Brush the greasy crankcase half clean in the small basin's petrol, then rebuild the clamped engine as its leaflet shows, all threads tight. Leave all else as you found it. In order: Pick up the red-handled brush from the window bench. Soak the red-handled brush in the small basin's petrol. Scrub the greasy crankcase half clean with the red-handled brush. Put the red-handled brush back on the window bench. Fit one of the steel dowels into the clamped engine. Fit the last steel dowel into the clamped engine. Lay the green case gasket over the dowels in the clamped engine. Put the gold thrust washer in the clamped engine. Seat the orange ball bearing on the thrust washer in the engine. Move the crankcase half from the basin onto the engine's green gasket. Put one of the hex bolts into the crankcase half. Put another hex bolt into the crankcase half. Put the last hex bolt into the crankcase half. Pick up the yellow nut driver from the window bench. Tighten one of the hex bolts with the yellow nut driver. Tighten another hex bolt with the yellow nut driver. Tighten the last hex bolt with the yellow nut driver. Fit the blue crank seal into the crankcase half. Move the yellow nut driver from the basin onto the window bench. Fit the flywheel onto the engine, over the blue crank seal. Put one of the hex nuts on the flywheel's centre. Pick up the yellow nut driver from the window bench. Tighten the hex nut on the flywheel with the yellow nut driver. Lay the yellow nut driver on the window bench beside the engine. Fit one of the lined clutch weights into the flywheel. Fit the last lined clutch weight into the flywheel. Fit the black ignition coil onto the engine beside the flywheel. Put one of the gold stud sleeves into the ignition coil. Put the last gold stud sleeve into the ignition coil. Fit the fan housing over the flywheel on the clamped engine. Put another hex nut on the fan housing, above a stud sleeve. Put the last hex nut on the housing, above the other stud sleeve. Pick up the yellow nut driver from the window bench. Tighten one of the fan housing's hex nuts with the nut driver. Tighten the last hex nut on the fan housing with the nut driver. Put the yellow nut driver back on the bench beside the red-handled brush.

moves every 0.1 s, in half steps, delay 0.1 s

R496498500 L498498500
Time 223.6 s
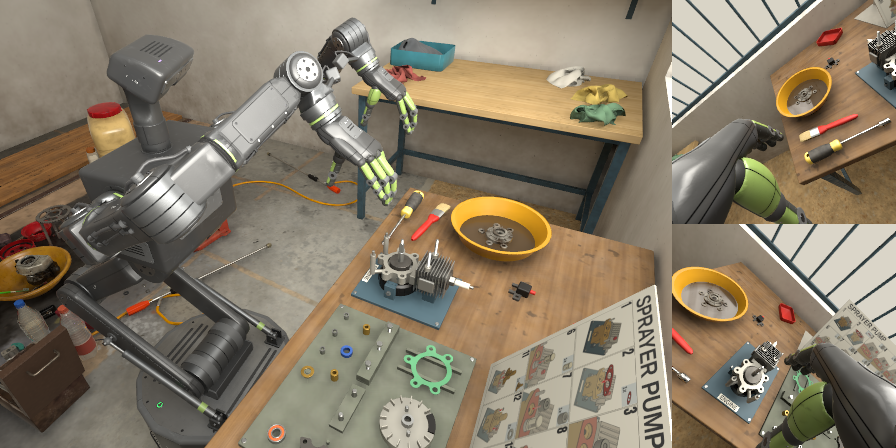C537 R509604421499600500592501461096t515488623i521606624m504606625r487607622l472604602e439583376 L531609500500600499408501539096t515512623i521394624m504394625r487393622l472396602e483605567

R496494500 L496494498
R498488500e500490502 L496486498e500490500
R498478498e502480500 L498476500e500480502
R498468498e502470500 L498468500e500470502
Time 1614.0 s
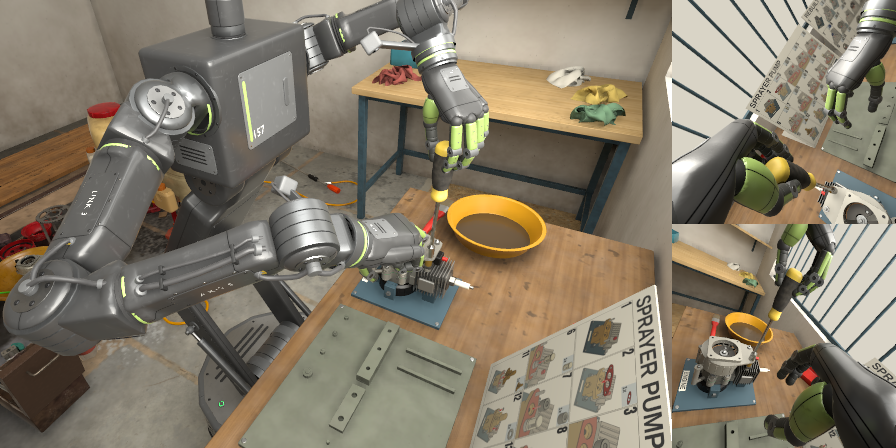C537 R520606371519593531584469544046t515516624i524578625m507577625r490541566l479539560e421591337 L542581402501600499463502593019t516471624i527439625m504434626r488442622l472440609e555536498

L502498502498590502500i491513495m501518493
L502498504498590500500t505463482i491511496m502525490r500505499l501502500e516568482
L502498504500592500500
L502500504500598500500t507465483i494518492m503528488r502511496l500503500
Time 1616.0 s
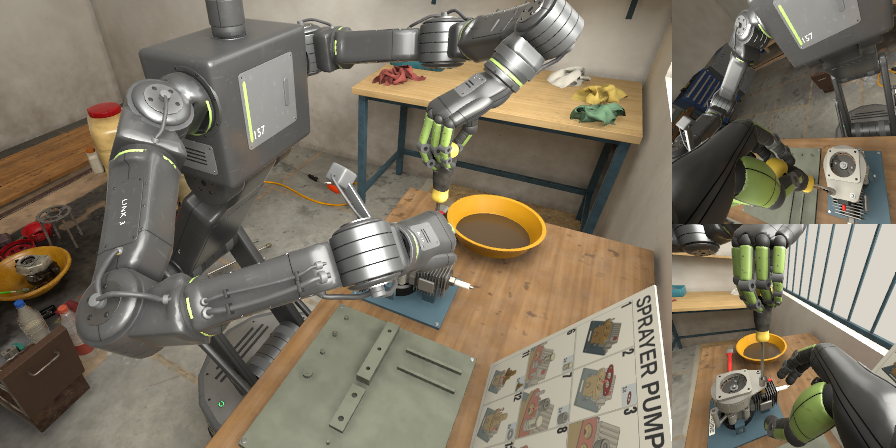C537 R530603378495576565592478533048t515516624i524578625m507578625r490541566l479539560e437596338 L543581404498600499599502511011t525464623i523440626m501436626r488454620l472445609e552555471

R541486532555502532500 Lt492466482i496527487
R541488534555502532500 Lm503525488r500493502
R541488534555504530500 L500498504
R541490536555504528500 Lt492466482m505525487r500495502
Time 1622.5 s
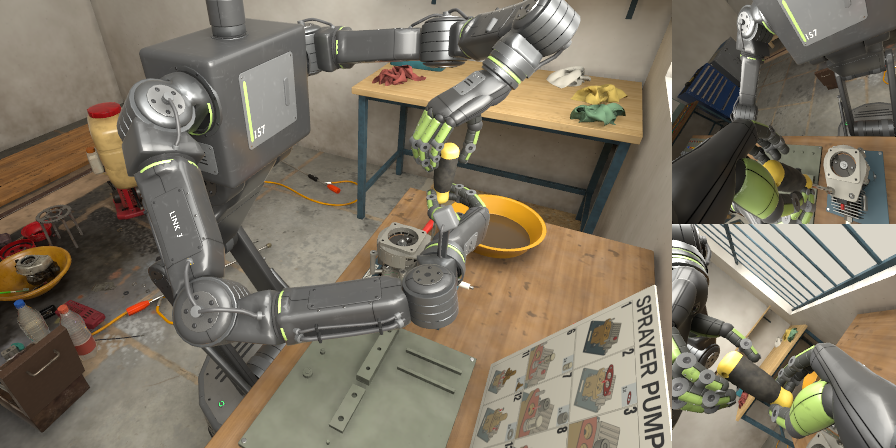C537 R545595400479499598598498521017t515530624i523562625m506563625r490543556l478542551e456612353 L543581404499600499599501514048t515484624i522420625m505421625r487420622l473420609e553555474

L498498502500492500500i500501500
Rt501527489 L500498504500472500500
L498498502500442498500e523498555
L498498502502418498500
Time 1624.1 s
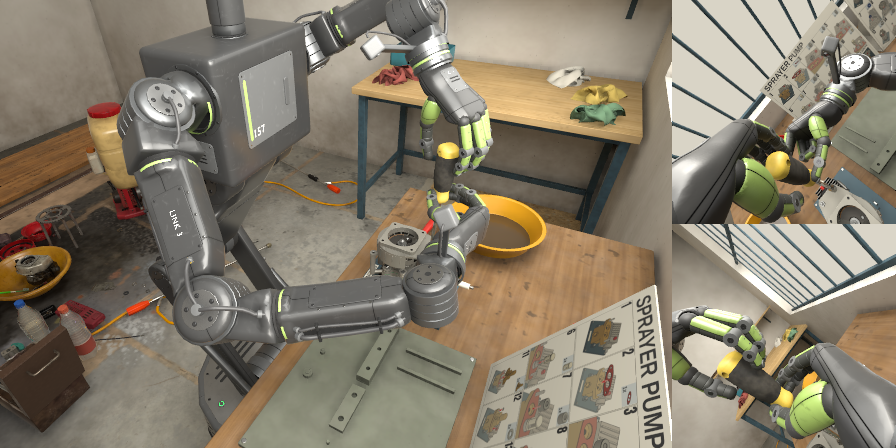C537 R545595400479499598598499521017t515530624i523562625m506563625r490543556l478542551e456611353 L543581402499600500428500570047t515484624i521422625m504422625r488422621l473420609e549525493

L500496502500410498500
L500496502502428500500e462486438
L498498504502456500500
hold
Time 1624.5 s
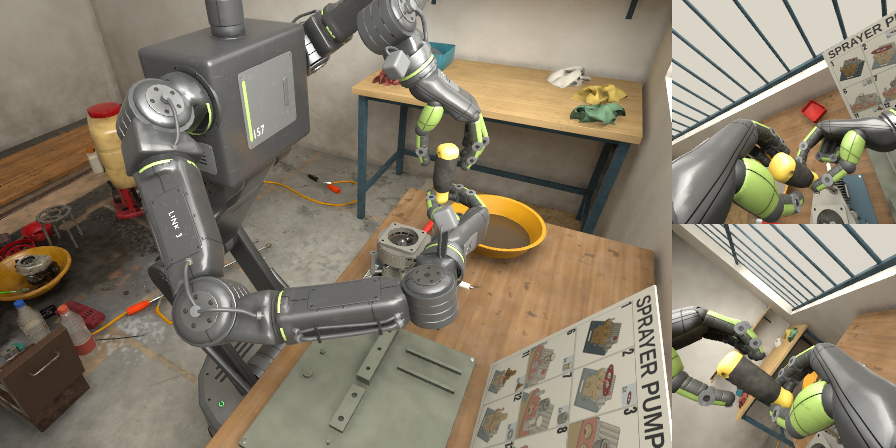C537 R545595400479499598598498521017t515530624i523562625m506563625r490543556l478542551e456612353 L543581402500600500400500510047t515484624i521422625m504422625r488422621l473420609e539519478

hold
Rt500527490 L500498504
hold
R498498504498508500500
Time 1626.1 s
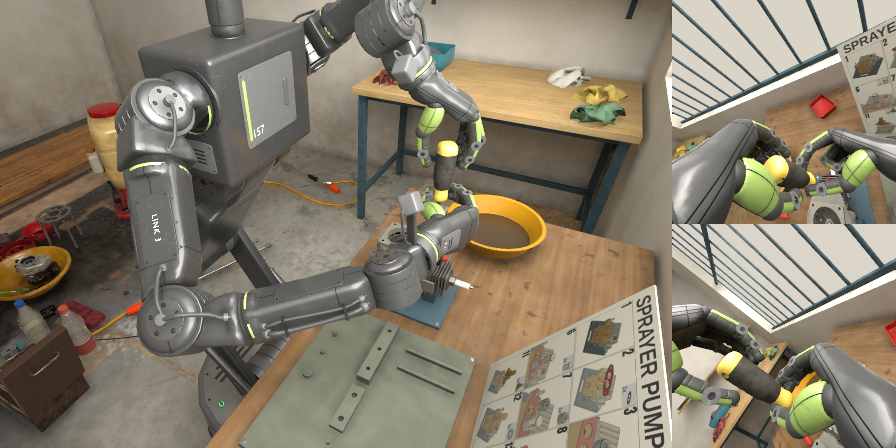C537 R544595401501502600600500499017t515530624i523562625m506563625r490543556l478542551e445613350 L543581402500600500400500503039t515480624i521427625m504426625r488426621l473423609e538519476

Lt500496500i500505500m500505500r500505500l500504500
Lt500496500i500505500m500505500r500505500l500504500
Lt500495500i500505500m500505500r500504500l500505500
Lt500495500i499500500m500502500r500504500l500505500
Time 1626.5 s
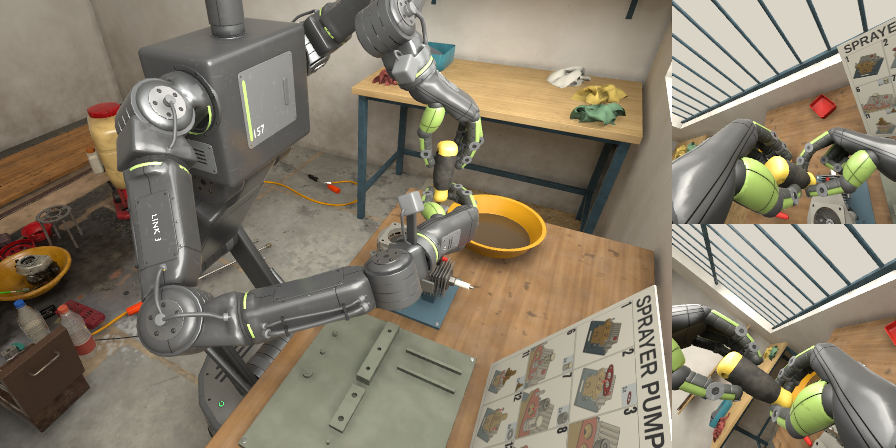C537 R544595401501502600600500499018t515530624i523562625m506563625r490543556l478542551e445613350 L543581402500600500400500503029t515476625i521432626m504432626r488432621l472428609e538519476

Lt500495500i500499500m500499500r500504500l500505500
Lt500492498i500507499m500503499r500506500l500506500
Rt500521494i499490497m500490496 Lt502477492i500517495m500509497
Rt500507498i500497499m500496499 Lt504464484i499524492m500514495
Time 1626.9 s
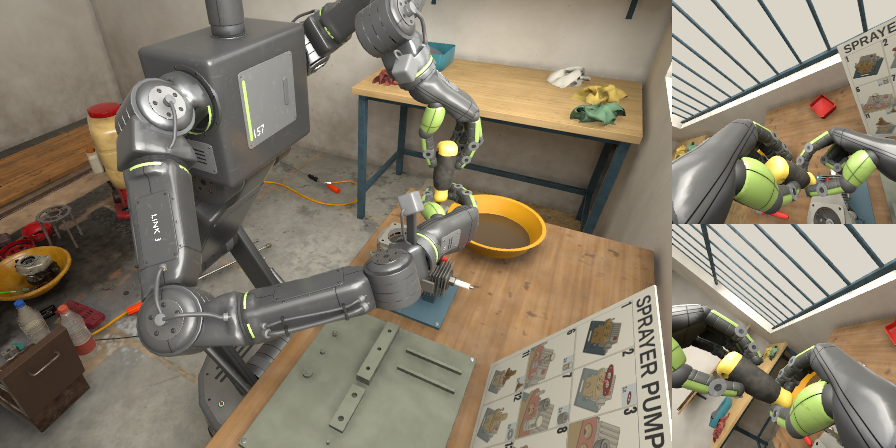C537 R544595401501502600600500499018t515530624i523562625m506563625r490543556l478542551e445613350 L543581402500600500400500503025t515472624i521432626m504432626r488438621l472435609e538519476

Rt500499500i500501500m500501500 Lt503470487i499520493m500511496
Rt500497500i500503500m500503500 Lt502473489i498519494m501512496r500501500l500502500
Rt499495500i499505500m500505500
Rt499490500i500511500m500511500r500498504l500499504
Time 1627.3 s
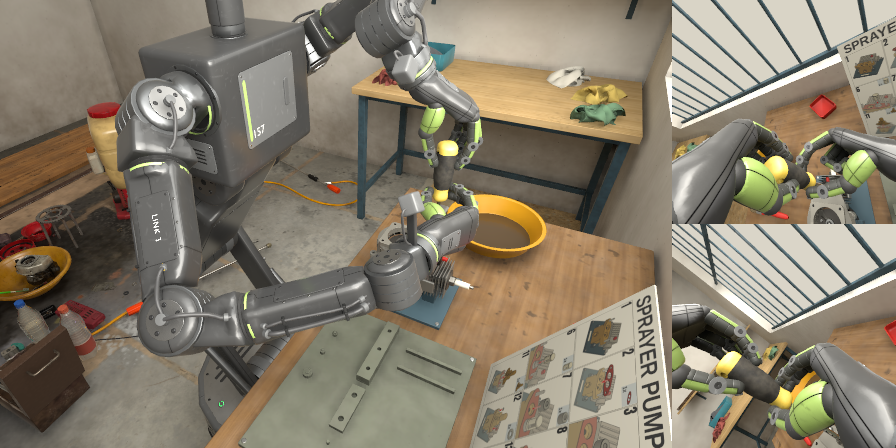C537 R544595401501502600600500499023t515527624i523565625m506565625r490543556l478542551e445613350 L543581402500600500400500503022t516470624i522434626m504433626r488440621l472438609e538519476

Rt500492500i501509500m500508500r500499504l500499503
Rt500496500i501505500r500498507l501498505
Rl500500503
Rr500500503l500501503
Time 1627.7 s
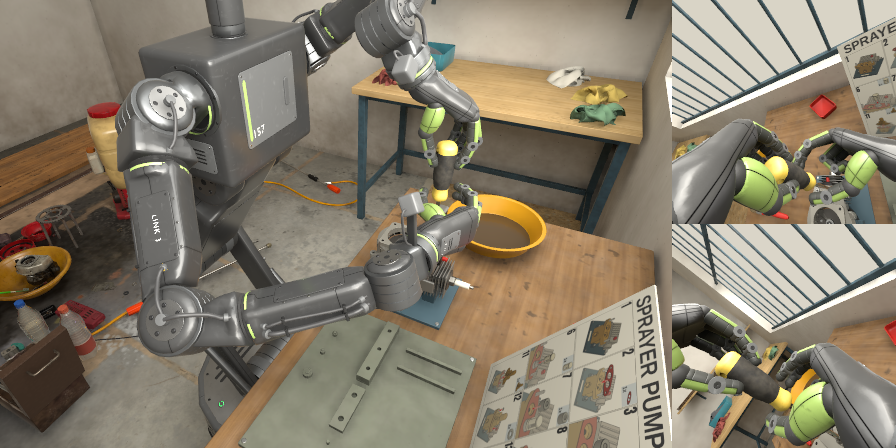C537 R544595401501502600600500499040t515519624i524574625m506574625r490541562l478540555e445613350 L543581402500600500400500503022t515471624i521434626m504433626r488440621l472439609e538519476

Rr500500502l500500502
R500496502500496498500r500500502 L498498504500514500500
R500496502500492498500r500500502 L498498504500530500500
R502498502500488500500l501500501 L498498504498546502500
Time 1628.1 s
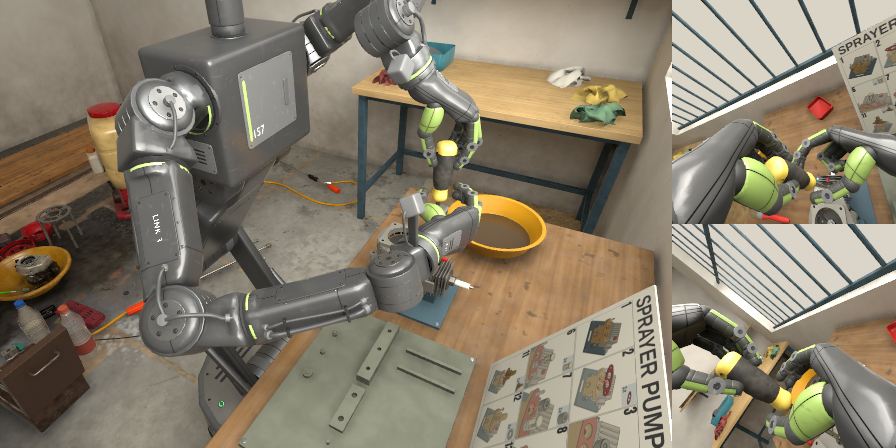C537 R544595401499502600600499501040t515519624i524574625m506574625r490540565l478540558e446613350 L543581402501600501401501511022t516471624i521434626m504433626r488440621l472439609e539519477

R504498502500482500500r500500501 L500498504498560502500
R504498504500480500500 L500498504500568500500t502470488i499520493e532518556
R502498504500480500500l500499501 L498498504500572500500t503467485i499522492m501513495
R500498502500482500500 L496498504498562502500t503463483i499524491m501514495
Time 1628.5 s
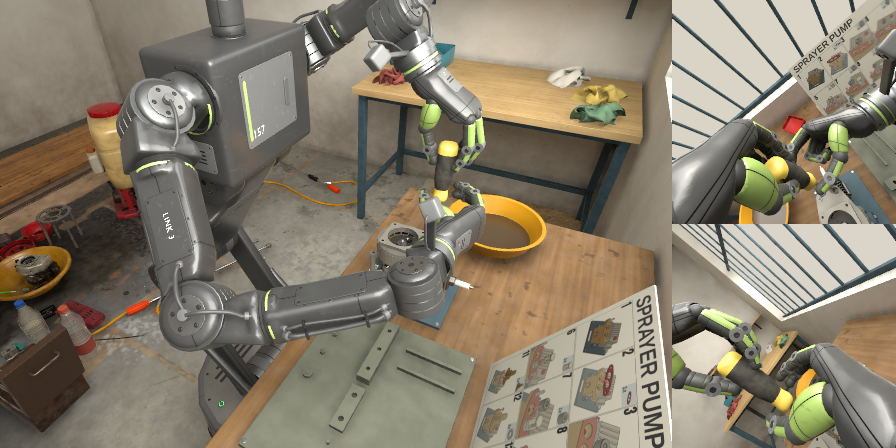C537 R545595401485502599599499515040t515519624i524574625m506574625r490540566l479540559e452612352 L543581402501600500416501554022t516471624i522434626m504433626r488440621l472439609e545522487

R500496502498486500500 L496498504498546502500t503462481i498525490m501515494
R498498502498492500500 L498498504500526500500
hold
hold
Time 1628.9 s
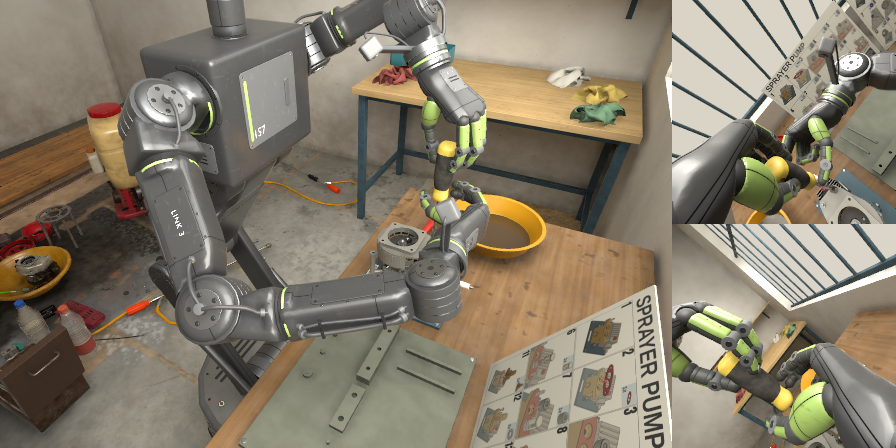C537 R545595401477502597597499523040t515519624i524574625m506574625r490540566l478539560e457611353 L543581402501600500435501576021t517470624i521434626m504434626r488440621l472439609e550527495

hold
R500498502 Lt501463482
L500498502
L500498502500510500500e502502504
L498498504500526500500e509510515
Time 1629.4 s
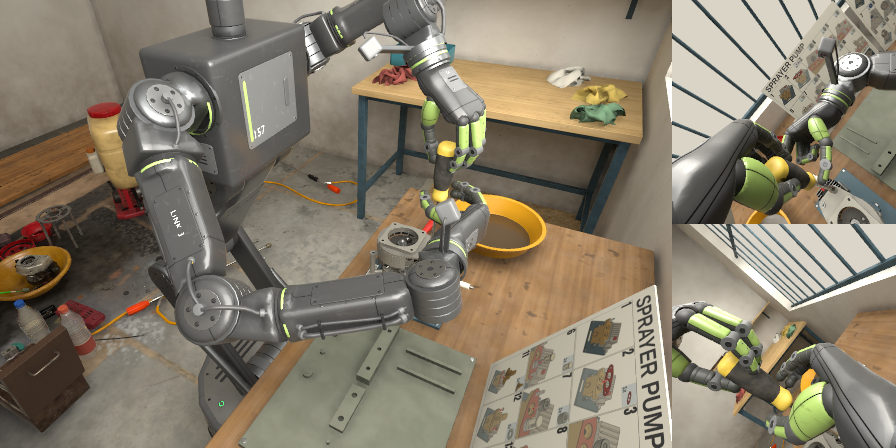C537 R545595401477502597597499523040t515519624i524574625m506574625r490540566l478539560e457611353 L542581402501600500435501576021t517470624i520434626m504434626r488440621l472439609e550527495

L498498504500536500500
L498498504500542502500t500463482
L500498504500540502500
L500498504498534500500
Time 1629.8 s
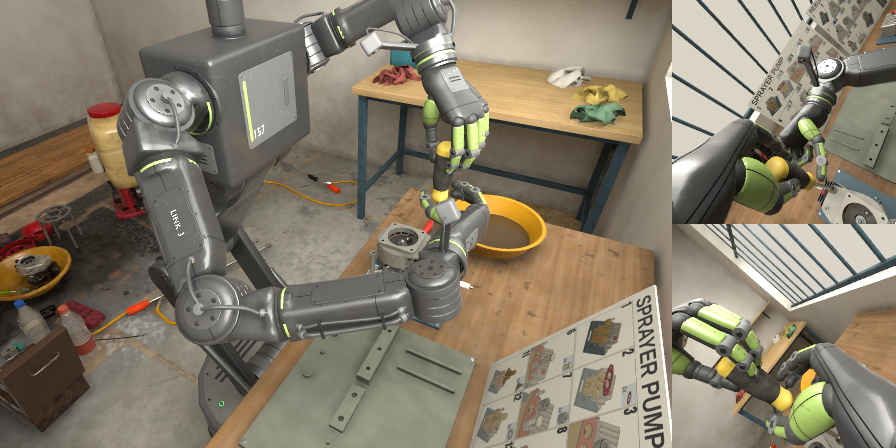C537 R544595401477503597597499523040t515519624i524574625m506574625r490540566l478539560e457611353 L542581402501600500456501590021t517470624i520434626m504434625r488440621l472439609e553531498

L498498504498522500500
L498498504500510500500t498463482
L498498502
hold
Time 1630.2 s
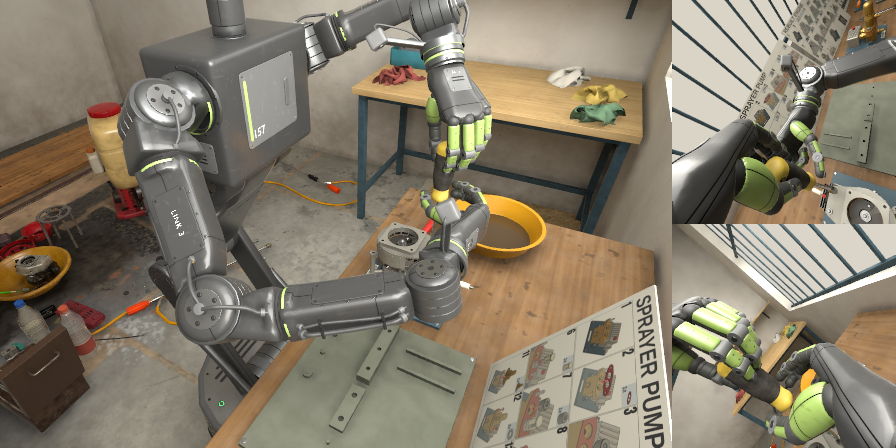C537 R545595401477503597597499523040t515519624i524574625m506574625r490540566l478539560e457611353 L542581402501600499471501596021t519470624i520434626m504434625r488440621l472439609e555534501

hold
Lt496463482
hold
L496498502
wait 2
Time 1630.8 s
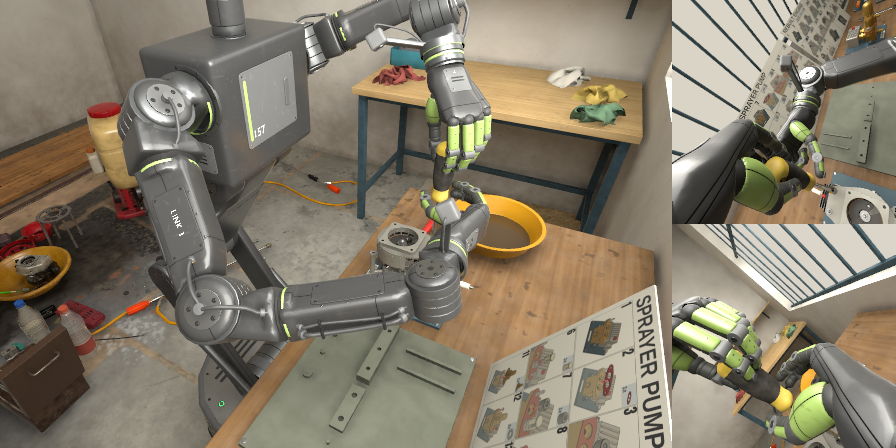C537 R545595401477502597597499523040t515519624i524574625m506574625r490540566l478539560e457611353 L542581402501600499471501596021t518470624i520434626m504434625r488440621l472439609e555534501

hold
Lt496463482
L498498502500508500500
L498498502500520500500
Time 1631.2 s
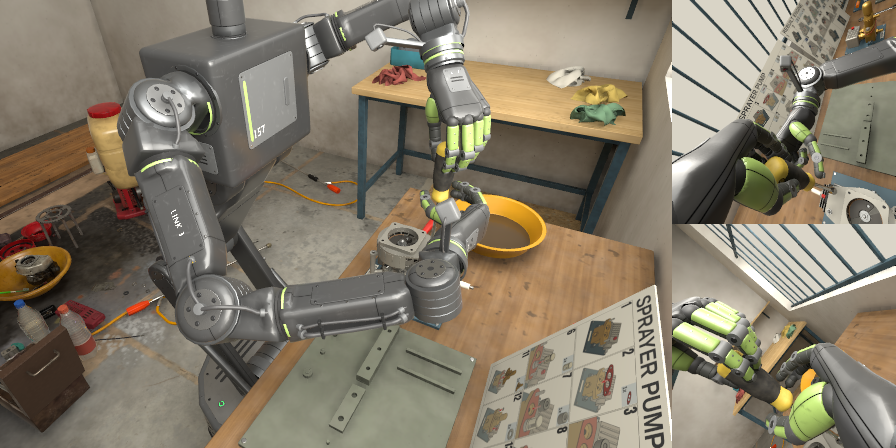C537 R545595401477502597597499523040t515519624i524574625m506574625r490540566l478539560e457611353 L542581402501600499472501596021t516470624i520434626m504434626r488440621l472439609e555534501

L500498504500528500500
L500498504500532502500e508520505
L500498504500530502500
L500498504500526500500
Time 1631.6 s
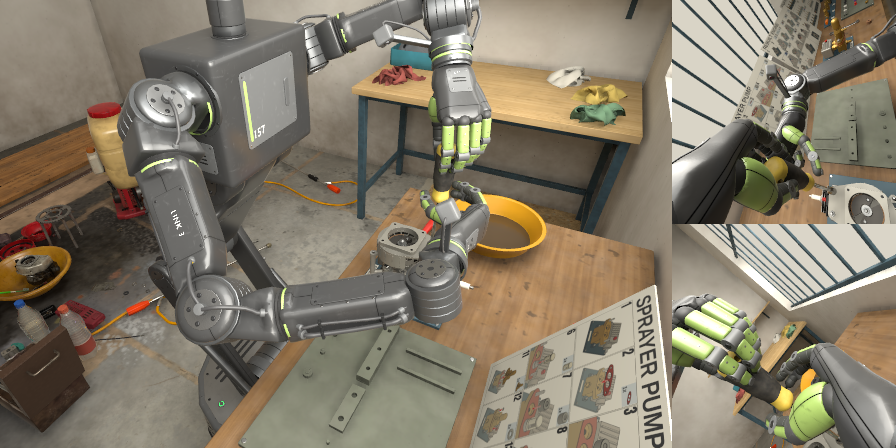C537 R545596401477502597597499523040t515519624i524574625m506574625r490540566l478539560e457611353 L542581402500600499492501600021t515470624i520434626m504433626r488440621l472439609e556538501

L498498502500518500500
hold
hold
hold
L498496504500514500500
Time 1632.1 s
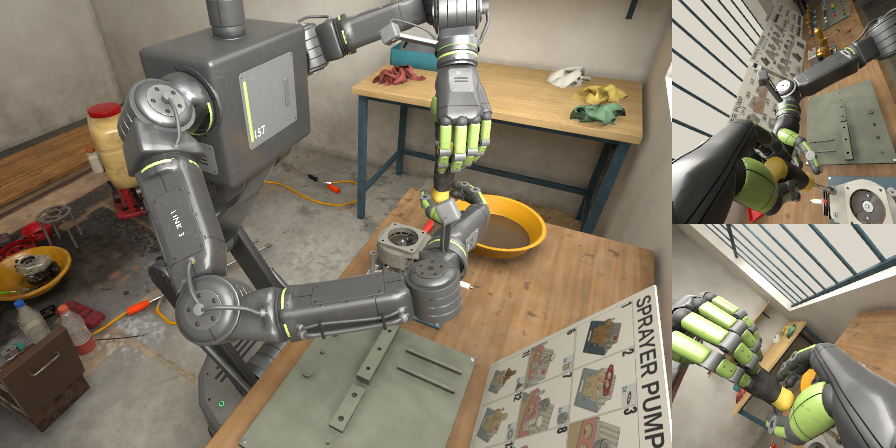C537 R545595401477503597597499523040t515519624i524574625m506574625r490540566l478539560e457611353 L542581402500600499502501600021t515470624i520434626m504433626r488440621l472439609e557540502

L498496504500528500500
L498498504500532500500
L498496504500532500500
L498496504500530500500
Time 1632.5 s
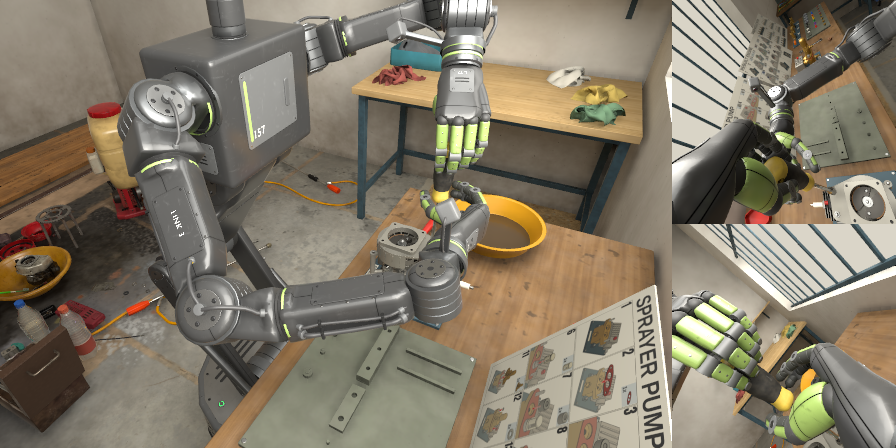C537 R545595401477503597597499523040t515519624i524574625m506574625r490540566l478539560e457611353 L542581402500600499517501599021t515470624i520434626m504433626r488440621l472439609e558544501

L498496502500524500500t496464483m501516493
L498496502500514500500
hold
hold
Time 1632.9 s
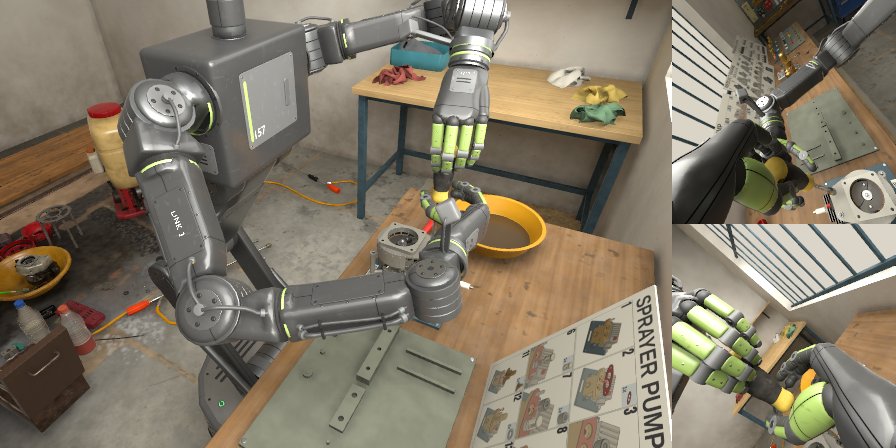C537 R545595401477502597597499523040t515519624i524574625m506574625r490540566l478539560e457611353 L542581402500600499533501594022t515470624i520434625m504433626r488440621l472439609e559547499

hold
hold
hold
hold
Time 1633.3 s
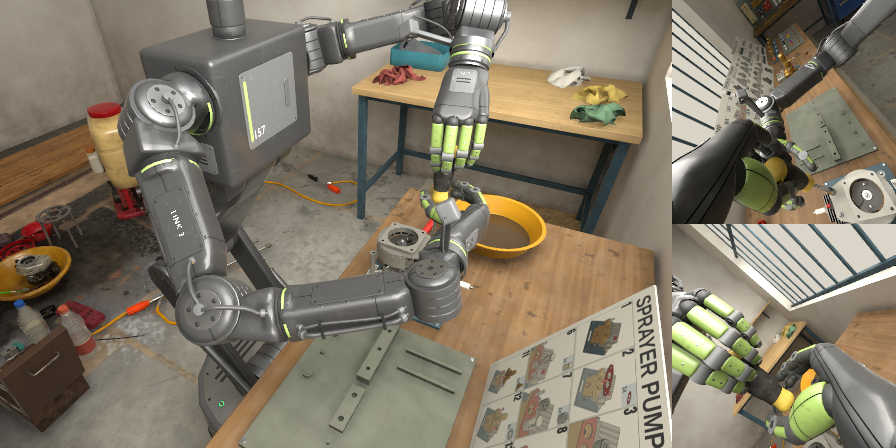C537 R545595401477503597597499523040t515519624i524574625m506574625r490540566l478539560e457611353 L542581402500600499533501594022t514470624i520434625m504433626r488440621l472439609e559547499

hold
L498494502500516500500
L498494504500532500500e500508480
L498494504500538500500
L500494504498540498500
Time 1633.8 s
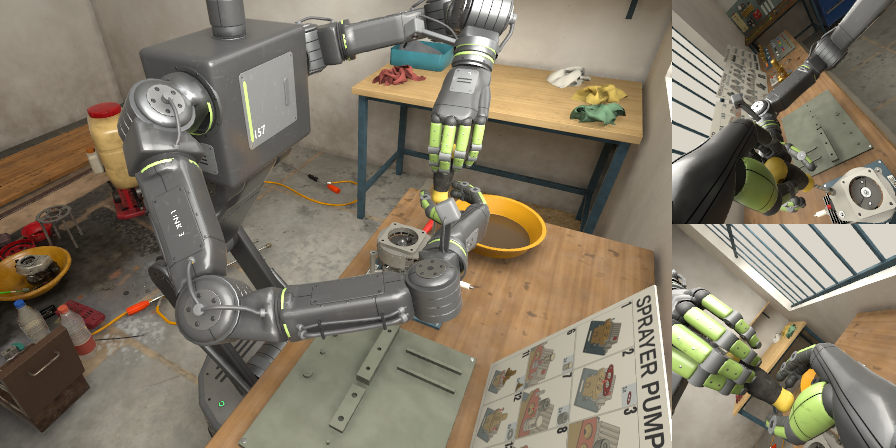C537 R545595401477503597597499523040t515519624i524574625m506574625r490540566l478539560e457611353 L542581402499600499543501590022t514470624i519434625m504433626r488440621l472439609e559548497

L498494504498536500500
L498494504500528500500
L498494504500516500500
Lt491463482i501526490
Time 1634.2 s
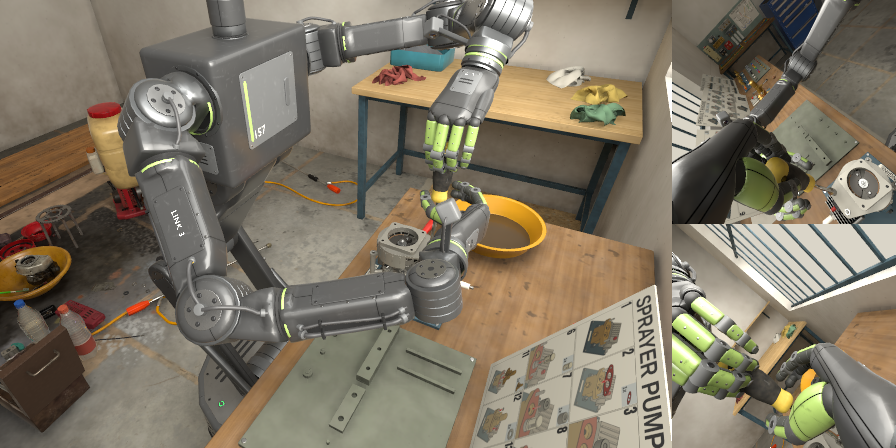C537 R545595401477502597597499523040t515519624i524574625m506574625r490540566l478539560e457611353 L542581403500600499564501577021t519470624i519434625m504435625r488440621l472439609e559552493

hold
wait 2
R498500502
hold
hold
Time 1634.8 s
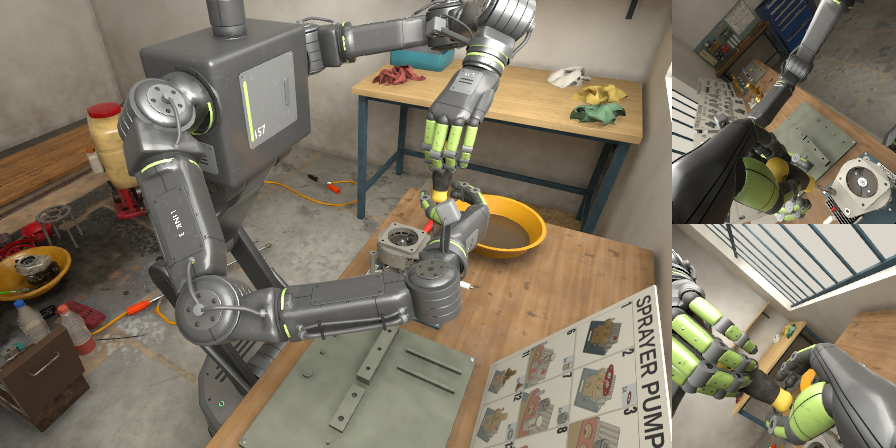C537 R545596401477502597597499523040t515519624i524574625m506574625r490540566l478539560e457611353 L542581403499600499565501576020t519470624i519434626m504435625r488440621l472439609e559552492

hold
Rt500505500i500495500m500495500
hold
Rt500505500i500495500m500495500
Rt500504500i500495500m500495500
Rt500504500i500495500m500495500
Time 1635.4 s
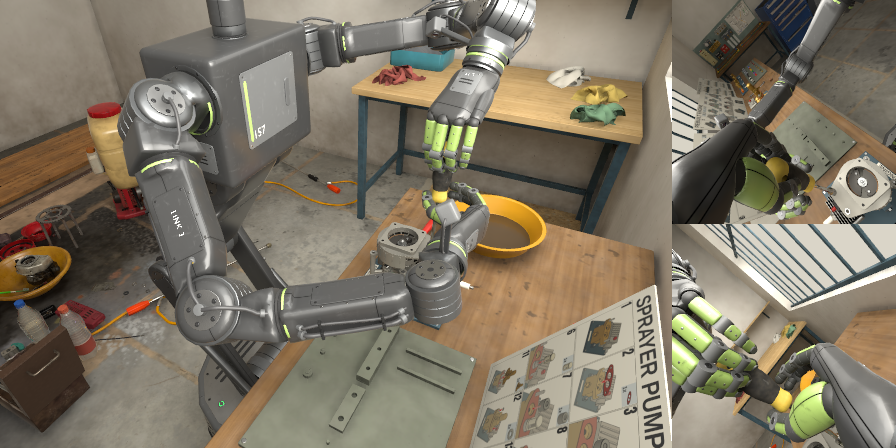C537 R545596401477502597597499523032t515523624i524570625m506570625r490540566l478539560e457611353 L542581403499600499565501576020t519470624i519434626m504435625r488440621l472439609e559552492

Rt500499500i500495500m500495500
Rt500499500i500495500m500495500
Ri500495500m500499500
Rt501509498i500496499m500496498
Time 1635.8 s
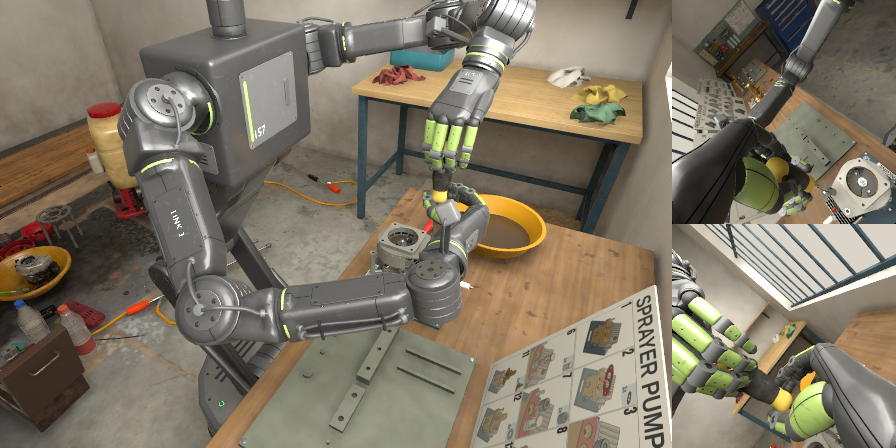C537 R545596401477502597597499523025t515523625i524562626m506564626r490540566l478539560e457611353 L542581403499600499565502576020t519470624i519434626m504435625r488440621l472439609e559552492

Rt503526493i498489496m500489495r500500497l501500498
Rt504539484i497482492m499482491
Rt505542481i497480491m499480490r500500497l501500497
Rt505542480i497479491m499479489r500500497
Rr500500497l501500497
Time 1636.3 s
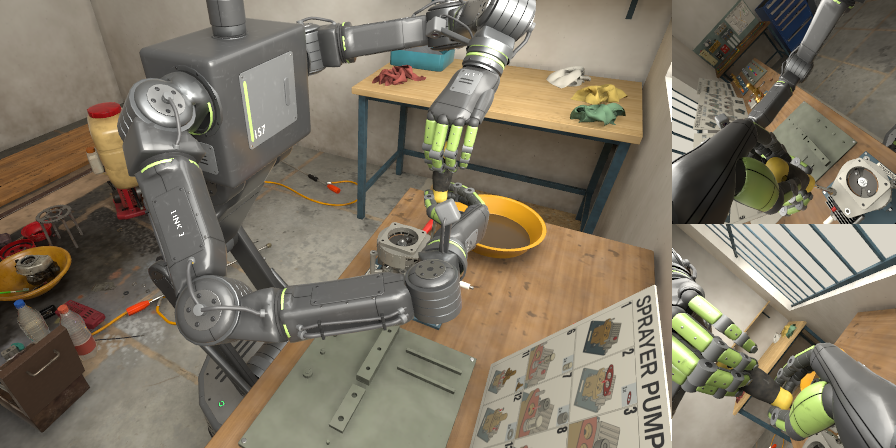C537 R544596401477503597597499523020t515527624i525561625m507562625r490540563l479539557e457611353 L542581403499600499565502576020t519470624i519434626m504435625r488440621l472439609e559552492

Rr500500497
Rr500500497l500500498
Rl500500498
Rr500501497l500501498
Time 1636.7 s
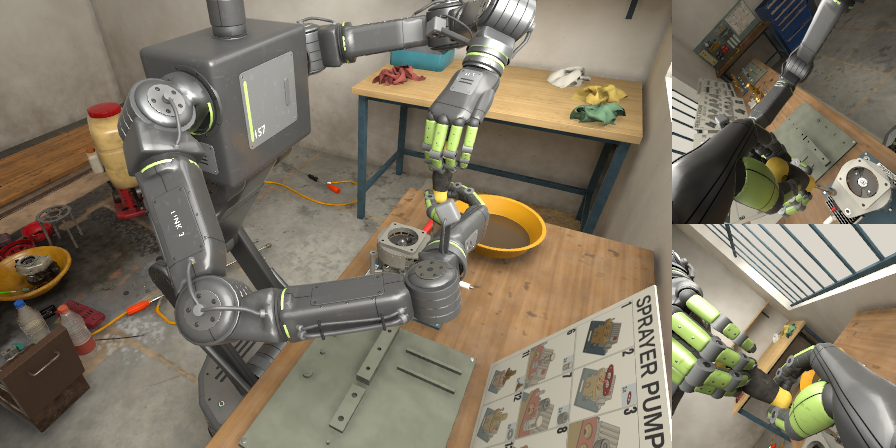C537 R544596401477503597597500523020t516527624i526561625m511562625r490540559l479539554e457611353 L542581403499600499565502576020t519470624i519434626m504435625r488440621l472439609e559552492

hold
R496494500500506498500
R494494501500518498500t504542480r499501499l500501499e471504489
R494494501500524500500
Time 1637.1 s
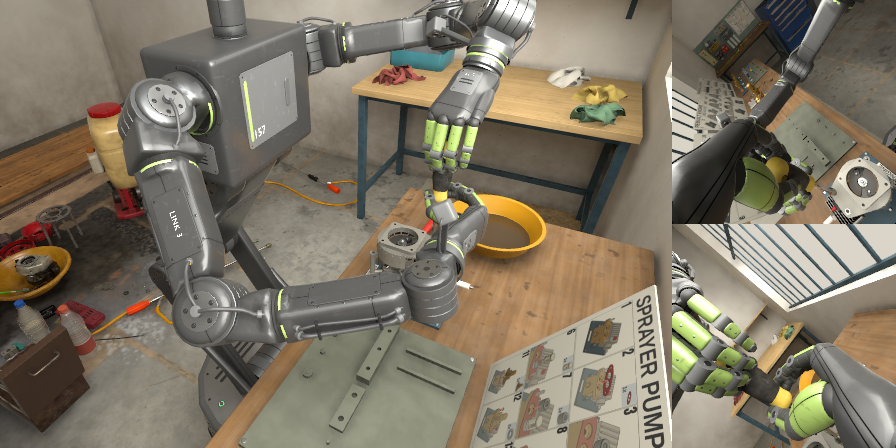C537 R544596401480503598598500520019t516527624i526561625m511562625r490541557l479540552e456611352 L542581403499600499565502576020t519470624i519434626m504435625r488440621l472439609e559552492

R494496501502526500500
R496494502502522498500m494478488r500502499l500501499
R498494502500512498500
hold
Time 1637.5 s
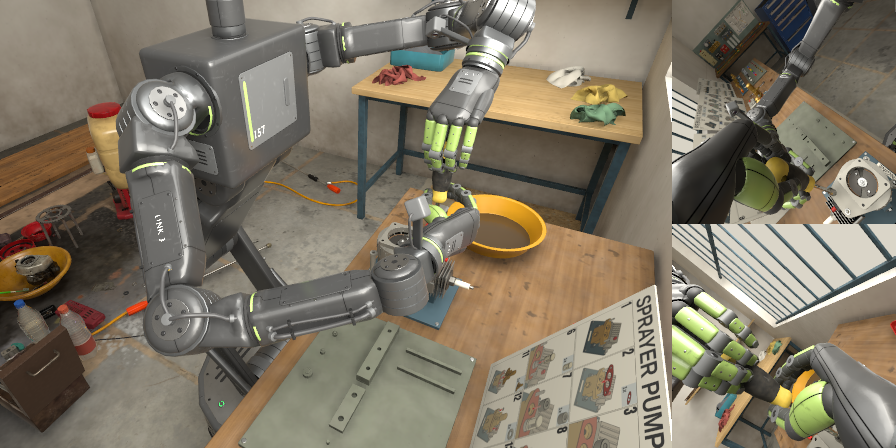C537 R544596401496502600600500504019t516529624i526562625m511563626r490543556l478542551e447613350 L542581403499600499565501576020t518470624i519434626m504435625r488440621l472439609e559552492

Rt505539481m494476487
hold
R498496502500508498500 L498496504500508500500
R496496504500518498500m500478488 L498496504500518500500
